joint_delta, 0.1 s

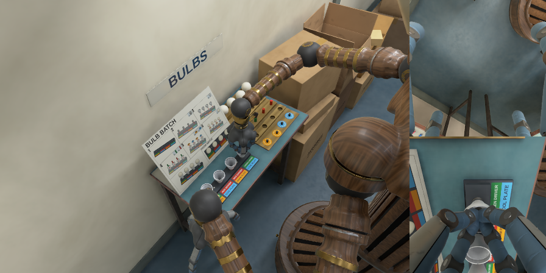R joints 17 70 -96 102 69 -88 -50, 557 88 77, 0 0 -100, -72 69 0, 2, tips 0 -9 180, 10 1 178, 1 12 179, -9 2 180. L joints -66 -66 102 139 82 -116 111, 317 538 262, 0 0 -100, 0 -100 0, 195, tips 0 110 179, 110 0 179, 0 -110 179, -110 0 179. Torso joints 358. Base. Camera 52 723 1219, 48 -40 -78, -74 -66 -11

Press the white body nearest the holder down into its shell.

R499489489487488511494498t500527482i468500476m499465474r536499472 L497499500497500500501500 T499 B500500500
